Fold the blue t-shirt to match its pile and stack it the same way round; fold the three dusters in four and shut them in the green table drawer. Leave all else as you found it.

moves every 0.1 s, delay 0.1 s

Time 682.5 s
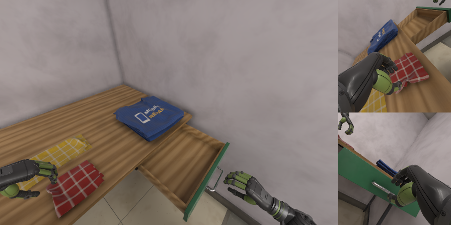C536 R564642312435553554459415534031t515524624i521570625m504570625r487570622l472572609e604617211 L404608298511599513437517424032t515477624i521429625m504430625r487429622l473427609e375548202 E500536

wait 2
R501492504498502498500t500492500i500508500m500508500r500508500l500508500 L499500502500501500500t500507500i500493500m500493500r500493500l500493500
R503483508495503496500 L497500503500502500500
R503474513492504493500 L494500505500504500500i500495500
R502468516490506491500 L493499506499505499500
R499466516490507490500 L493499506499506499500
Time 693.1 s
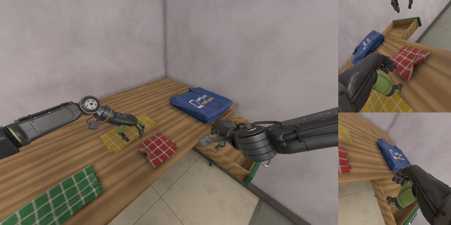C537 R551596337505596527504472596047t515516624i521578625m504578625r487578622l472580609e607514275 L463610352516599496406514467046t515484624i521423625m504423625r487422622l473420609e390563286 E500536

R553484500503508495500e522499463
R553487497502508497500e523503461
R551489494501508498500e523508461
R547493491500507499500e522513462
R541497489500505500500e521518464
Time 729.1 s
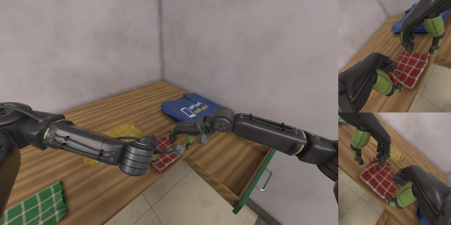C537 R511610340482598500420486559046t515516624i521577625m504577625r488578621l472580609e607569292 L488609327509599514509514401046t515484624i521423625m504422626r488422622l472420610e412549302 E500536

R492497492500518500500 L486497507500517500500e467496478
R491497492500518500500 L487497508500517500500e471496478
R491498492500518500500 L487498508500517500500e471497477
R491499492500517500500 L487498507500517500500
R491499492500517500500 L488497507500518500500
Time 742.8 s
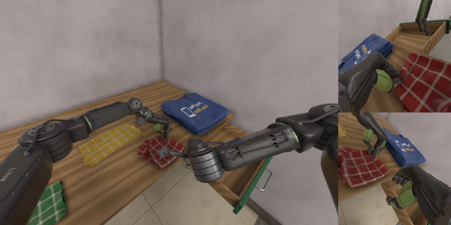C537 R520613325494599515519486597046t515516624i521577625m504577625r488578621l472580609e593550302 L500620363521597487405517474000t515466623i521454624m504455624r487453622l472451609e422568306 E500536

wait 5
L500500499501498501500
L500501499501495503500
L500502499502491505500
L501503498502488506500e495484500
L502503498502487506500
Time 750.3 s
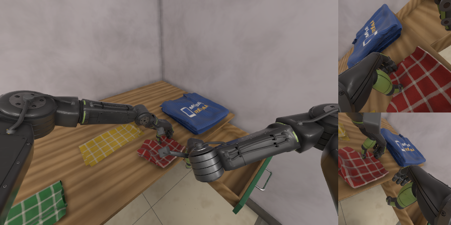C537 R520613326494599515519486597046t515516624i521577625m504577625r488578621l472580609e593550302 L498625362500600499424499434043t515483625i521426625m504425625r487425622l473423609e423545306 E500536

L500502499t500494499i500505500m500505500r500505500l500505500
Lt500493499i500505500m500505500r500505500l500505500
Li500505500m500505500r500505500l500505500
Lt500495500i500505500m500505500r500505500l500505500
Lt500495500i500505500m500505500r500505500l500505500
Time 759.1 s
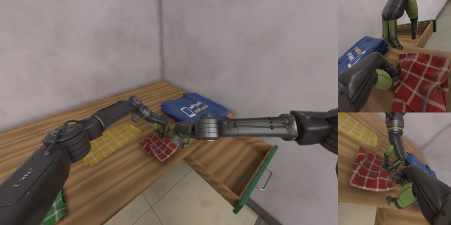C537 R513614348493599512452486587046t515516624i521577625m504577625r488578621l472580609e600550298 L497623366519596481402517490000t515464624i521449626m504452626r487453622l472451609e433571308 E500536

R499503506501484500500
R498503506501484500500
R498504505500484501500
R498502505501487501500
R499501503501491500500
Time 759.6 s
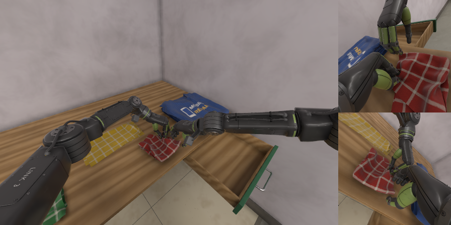C537 R512617352489599510429485568046t515516624i521577625m504577625r488578621l472580609e600547297 L497624366519596481402517490000t515464624i521449626m504452626r487453622l472451609e433571308 E500536

R499501501501495500500
hold
hold
hold
hold
hold
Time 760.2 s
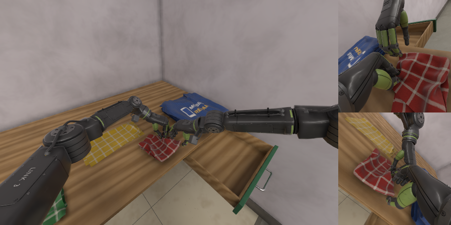C537 R512618353488599510423484562046t515516624i521577625m504577625r488578621l472580609e599546298 L497624366519596481402517490000t515464624i521449626m504452626r487453622l472451609e433571308 E500536

R499499499
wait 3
R499504499
R498510500
R498513501
R499513500
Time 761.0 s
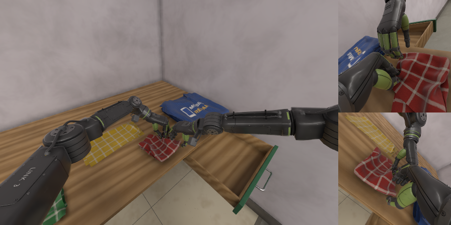C537 R511621353488599510423484562046t515516624i521577625m504577625r488578621l472580609e598547298 L496624366519596481402517490000t515464624i521449626m504452626r487453622l472451609e433571308 E500536

R500511500
R500508499
R499504499
R499502499
hold
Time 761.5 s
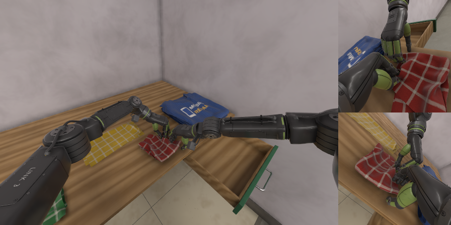C537 R511625353488599510423484562046t515516624i521577625m504577625r488578621l472580609e598551299 L497624366519596481402517490000t515464624i521449626m504452626r487453622l472451609e433571308 E500536

hold
hold
R500500499
R500503499
R500505499
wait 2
R500504500
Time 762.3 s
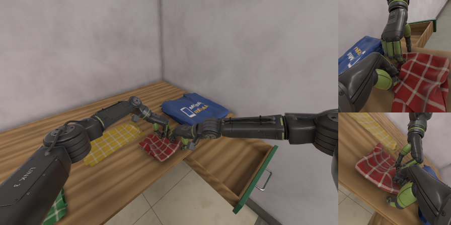C537 R511626354488599510423484562046t515516624i521577625m504577625r488578621l472580609e598552300 L496624366519596482402517490000t515464624i521449626m504452626r487453622l472451609e433571309 E500536

Rt501500501
R500503499
hold
hold
R500503499
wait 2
Rt501505500i500496500m500495500r500496500l500494500
Rt500505500
Ri500496500m500495500r500495500l500494500
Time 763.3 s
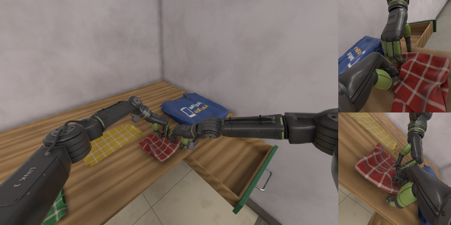C537 R511626354488599510423484562045t515516625i521577625m504576625r488577621l472578609e597551300 L497624366519596481402517490000t515464624i521449626m504452626r487453622l472451609e433571309 E500536

Rt500505500i500496500m500495500r500496500l500494500
Rt500505500i500496500m500495500r500496500l500494500
Rt500505500i500496500m500495500r500496500l500495500
Rt500506500i500496500m500495500r500496500l500495500
Rt500506500i500496500m500495500r500496500l500495500
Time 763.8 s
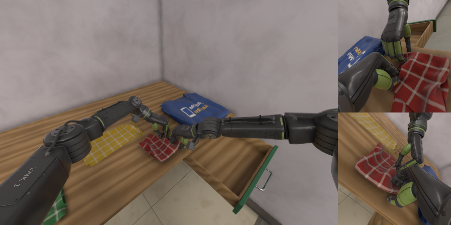C537 R511626354488599510423484562033t515521625i521570625m504567625r488570621l472568609e597551300 L496624366519596481402517490000t515464624i521449626m504452626r487453622l472451609e433571309 E500536

Rt500506500i500496501m500494500r500496500l500495500
Rt500507500i500496501m500494500r500496500l500495500
Rt500507500i500495500m500494500r500496500l501495500
Rt500507499i500492499m500494499r500496500l501495500
Rt500507499i500493499m500494499r500496500l500495500
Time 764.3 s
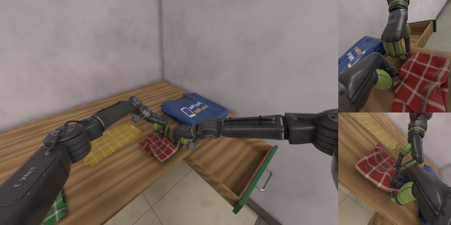C537 R511626354488599510423484562018t515529625i521563626m504559626r488563621l472560609e598552300 L496624366519596481402517490000t515464624i521449626m504452626r487453622l472451609e433571309 E500536

Rt500506500i500494500m500495500r500496500l500496500
R500501500i500495500m500496500r500496500l500496500
R500502499t500504500i500495500m500495500r500496500l500495500
Rt500506500i500494500m500495500r500496500l500495500
Rt500506500i500494500m500495500r500496500l500496500
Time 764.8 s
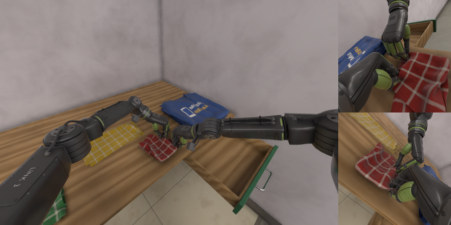C537 R511626354487599510423484562002t515536625i521554626m504551625r488557621l472553609e598552300 L497624366519596481402517490000t515464624i521449626m504452626r487453622l472451609e433571308 E500536

R500503500t500507499i500494498r500496500
Rt501507499i500496499m501497499r500492500
Rt502522492i499489496m501493496
Rt504537483i498482492m501488494
R500503499t506546473i497476487m502485491
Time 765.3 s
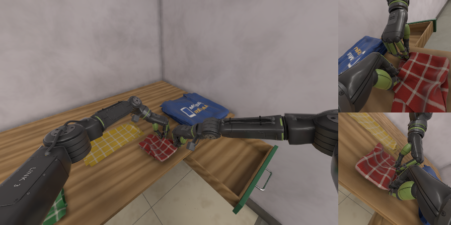C537 R511626354487599510423484562000t515537626i522550626m504550627r488548622l472549609e598552300 L497624366519596481402517490000t515464624i521449626m504451626r487453622l472451609e433571309 E500536

Rt506545474
Rm503488493
hold
hold
R500503499m501487492
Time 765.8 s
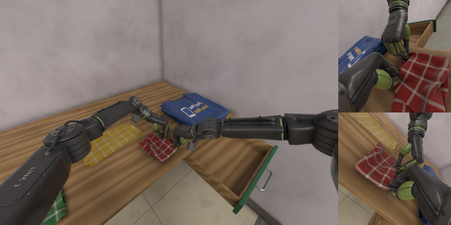C537 R511626354487599511423484562000t515539625i521551626m504548626r488547621l472549609e598552300 L497624366519596481402517490000t515464624i521449626m504451626r487453622l472451609e433571308 E500536

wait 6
R500504499
hold
R500503499
hold
hold
hold
R501500498 L500498499500499500500
R501497497499499499500 L499496499
R500492496499498499500 L498492498501498500500
R499486496499497499500 L498487498502497500500
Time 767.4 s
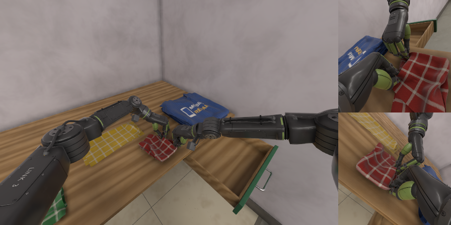C537 R511626353488599510422485561000t515539625i521551626m504548626r488547621l472549609e598551299 L496623366519596481402517489000t515464624i521449626m504451626r487453622l472451609e432571308 E500536

R498482495499497499500 L497484497502497500500e486489498
R497480494499496499500i497474487 L496483497502497500500e486489497
R496479494499495499500 L495482496502496500500e484490497
R495478494500495499500 L494481496502496500500e484489497
R493475493500494499500 L492479495501495500500e483487496
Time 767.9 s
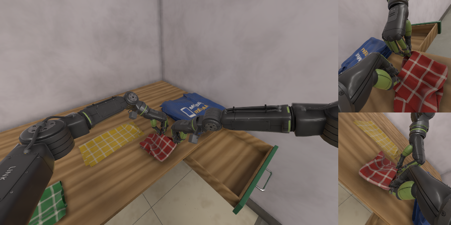C537 R510616351489599507418487556000t516540625i522551626m504548626r488547621l472549609e597545298 L495615365519597486403517483000t515464624i521449626m504451626r487453622l472451609e423566307 E500536

R491473491499494499500 L491475494501494499500e479486492
R489470490499494499500 L488472492501494500500
R487471488500493499500 L487472491501495500500
R487470487500493499500 L486472491501495500500
R487469488499494499500 L487471491501495500500
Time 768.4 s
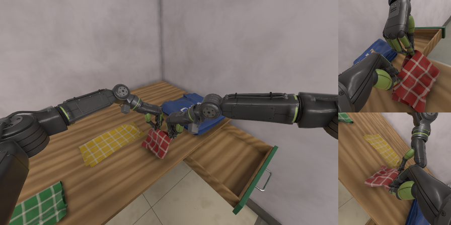C537 R504602346490599505412488546000t516540625i522551626m504548626r488547621l472549609e597540298 L489603361521597490405518474000t515463624i521449626m504451626r487453622l472451609e412558302 E500536

R488470488499494499500 L487471491501495500500e483481489
R488471489499494499500e493489500 L487472491501495500500e485482489
R489471488500495500500e491487500 L487472491501496501500
R488470489500496500500 L487471491501497501500
R488472489500496500500 L487472490501497501500
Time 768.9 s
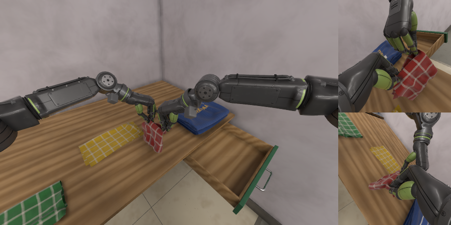C537 R498586341491599504408490537000t516541625i522551626m504548626r488547621l472549609e594533298 L483587357521598494407518466000t515463624i521448626m504451626r487453622l472451609e402549296 E500536

R489472489500495500500 L488472491501497500500
R491471490500495500500 L489471492501497500500
R492470492500496500500 L491471493501497501500e493484490
R494470493499497500500 L492470494502497500500
R495469494499497500500e492488498 L494469495501497499500
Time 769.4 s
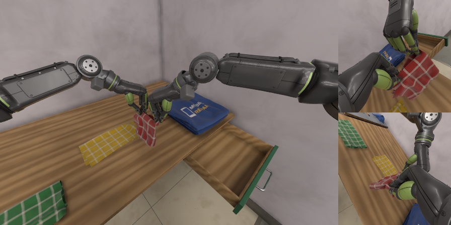C537 R492571336490599503405490529000t515541625i522551626m504548626r488547621l472549609e590528298 L477573352520598497409518462000t515463624i522448626m504451626r487453622l472451609e396542290 E500536

R497468495500497500500 L495468496501497499500
R497469496500497500500 L496468497501497499500
R499474497500498500500 L497473498501498499500
R500481498500499500500 L498480500500499499500
R501489499 L500489500
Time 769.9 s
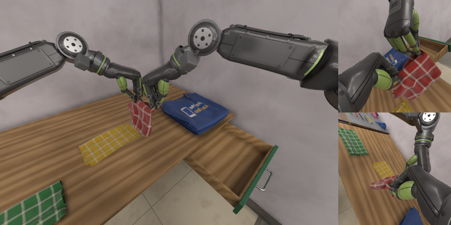C537 R490556335490600502404490525000t515541625i522551626m504548626r488547621l472549609e586523297 L475558351523597500412521458000t515463624i522448626m504451626r487453622l472451609e395536287 E500536

hold
hold
hold
hold
R502500499500500500500
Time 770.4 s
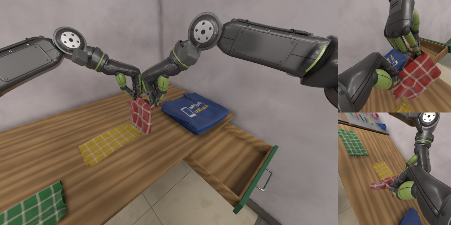C537 R490554335490600502404490525000t515541625i522551626m504548626r488547621l472549609e586522297 L475556351523597499412521458000t515463624i522448626m504451626r487453622l472451609e395535287 E500536

hold
hold
hold
hold
hold
hold
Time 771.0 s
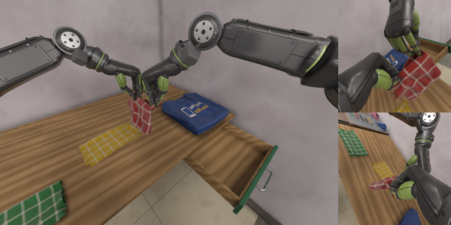C537 R490554335490600502403490524000t515541625i522551626m504548626r488547621l472549609e586522297 L475556351523597499412521458000t515463624i522448626m504451626r487453622l472451609e395535287 E500536

hold
hold
hold
hold
R501501500 L501499499
R500506501 L502504499
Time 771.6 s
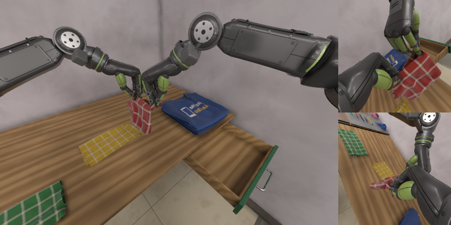C537 R490554335490600502403490524000t515541625i522551626m504548626r488547621l472549609e586522297 L475556351523597499412521458000t515463624i522448626m504451626r487453622l472451609e395535287 E500536

R500530501e504510504 L501528499e495510499
R501544500e506515505 L501543499e492516498
R501496500e499499500 L500496500e501498500
R501446500e491481494 L500446500e511478502
R501487497e498496499 L502486497e502495500
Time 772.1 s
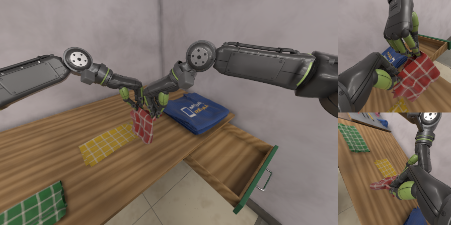C537 R490562335491600502404490525000t515541625i522551626m504548626r488547621l472549609e587525297 L475564350523597499412521457000t515463624i521448626m504451626r487453622l472451609e394538286 E500536

R501553496e508521507 L502552496e491523499
R501518501e502508503 L500518501e497508501
R501449502e491482494 L500450503e510479502
R501482497e498494498 L501482498e502493500
R502550494e508520506 L502549495e491522499
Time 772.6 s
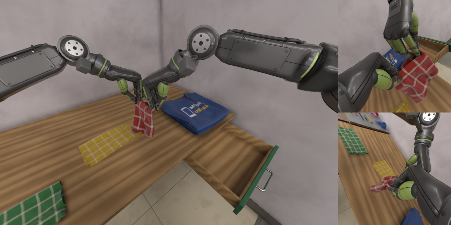C537 R490555335490599502404490525000t515541625i522551626m504548626r488547621l472549609e586522296 L475556351524597499412521457000t515463624i521448626m504451626r487453622l472451609e395534286 E500536

R501517499e502508503 L500517499e497508500
R501450501e491482495 L500450502500499500500e510480501
R501483498e498494498 L501481498e502493500
R501553495e508521507 L501551495e491523499
R501532499e505513504 L500531499e495514500
